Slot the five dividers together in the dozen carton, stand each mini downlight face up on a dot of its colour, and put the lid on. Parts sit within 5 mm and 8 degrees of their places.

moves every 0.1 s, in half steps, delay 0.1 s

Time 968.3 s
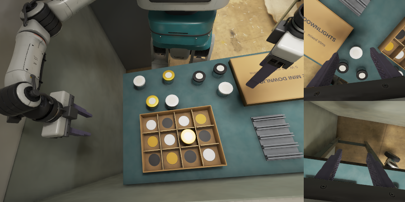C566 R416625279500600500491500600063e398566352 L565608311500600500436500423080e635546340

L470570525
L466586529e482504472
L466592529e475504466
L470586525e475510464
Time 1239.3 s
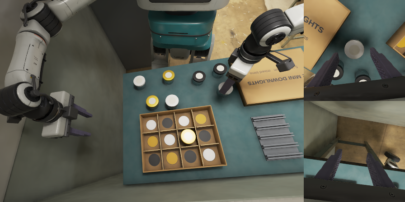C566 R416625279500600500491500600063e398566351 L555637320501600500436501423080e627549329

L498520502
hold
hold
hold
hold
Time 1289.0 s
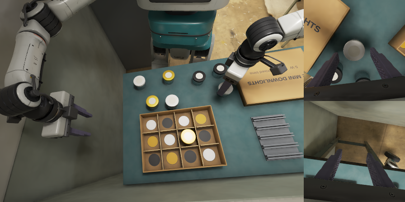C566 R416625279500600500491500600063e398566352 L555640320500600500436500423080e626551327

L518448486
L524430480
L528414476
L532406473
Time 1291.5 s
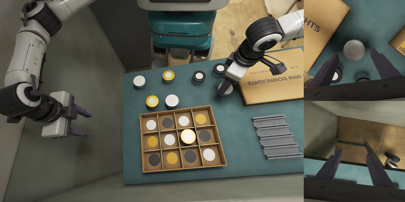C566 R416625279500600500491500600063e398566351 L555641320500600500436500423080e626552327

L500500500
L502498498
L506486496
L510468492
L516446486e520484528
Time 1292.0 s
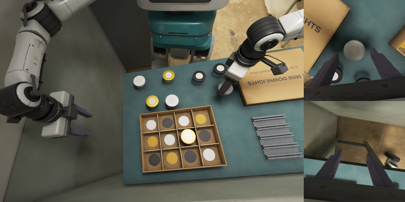C566 R416625279500600500491500600063e398566352 L555640320500600500436500423080e627552328

L524430480e525482536
L530414475e527486540
L532406473e523486536
L528412476
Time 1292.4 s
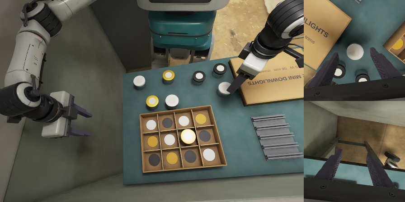C566 R416625279500600500491500600063e398566352 L560625315500600500436500423080e632549336

L524426480
L520446484
L514464490
L506482496
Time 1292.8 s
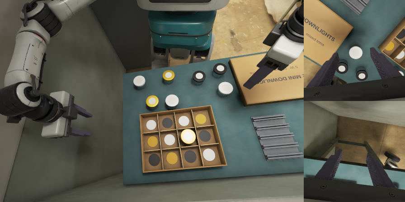C566 R416625279500600500491500600063e398566352 L566608311500600500436500423080e635547340

hold
hold
hold
L494516504
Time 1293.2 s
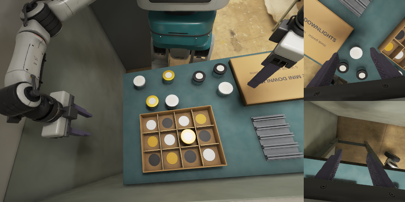C566 R416625279500600500491500600063e398566352 L566606310500600500436500423080e635546340

L486532510
L478554518
L470570525
L466584529e482504472
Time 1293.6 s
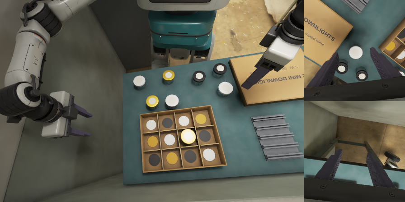C566 R416625279500600500491500600063e398566351 L564613312500600500436500423080e634547338

L464592529e477500466
L470586525
L480574518
L488556510
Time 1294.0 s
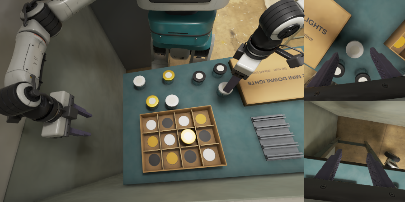C566 R416625279500600500491500600063e398566352 L557632318501600500436501423080e629548331

L494538504
L498520500
L500506500
hold
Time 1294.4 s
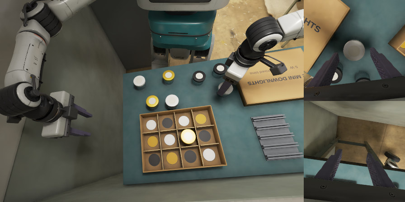C566 R416625279500600500491500600063e398566351 L555641320500600500436500423080e626551327

hold
L504484496
L510466492
L518446486
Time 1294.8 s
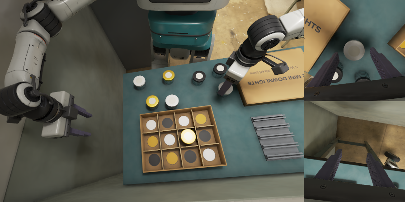C566 R416625279500600500491500600063e398566352 L555638319500600500436500423080e627551328

L524430480
L530414475e527484540
L532406473e523480538
L530412475
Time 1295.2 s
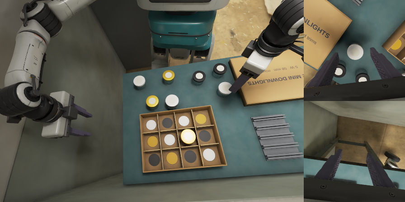C566 R416625279500600500491500600063e398566352 L561622315500600500436500423080e632549335

L526426480
L518446484
L512464490
L506482496
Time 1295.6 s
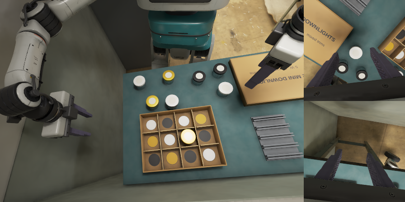C566 R416625279500600500491500600063e398566352 L566607311500600500436500423080e635547340

hold
L500500498
hold
L500504500
L494516506
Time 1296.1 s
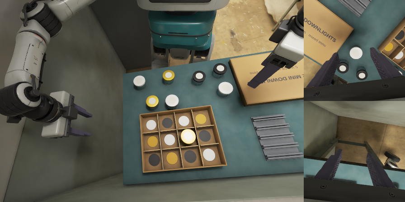C566 R416625279500600500491500600063e398566352 L566606310500600500436500423080e635546340

L486532512
L478552518
L470570525e488502480
L466584529e484500474
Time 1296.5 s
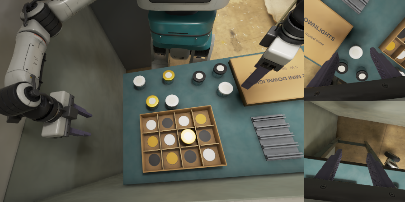C566 R416625279500600500491500600063e398566351 L564613313500600500436500423080e634547338

L464590529
L470586525
L480574518
L488556510
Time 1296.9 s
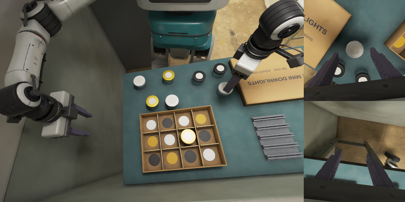C566 R416625279500600500491500600063e398566351 L557632318501600500436501423080e628548331

L494540504
L498520500
hold
hold
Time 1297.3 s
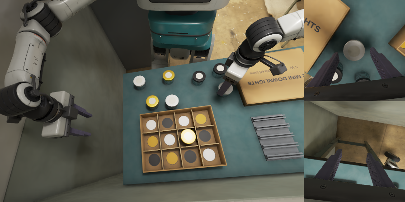C566 R416625279500600500491500600063e398566351 L555641320500600500436500423080e626551327

L504484496
L510468490
L518446486e523486530
L524428482e529484538
